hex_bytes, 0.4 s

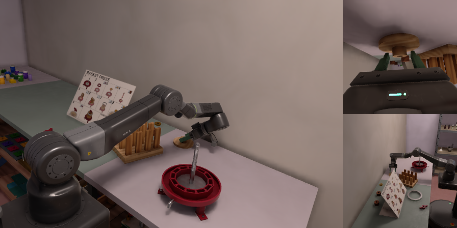R 138 606 1179, -67 64 38, -49 0 -87, 60. Base. Camera 643, 4 38 93, 99 -11 0

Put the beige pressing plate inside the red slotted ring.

8247FC8517FA7FB803FFF800800800
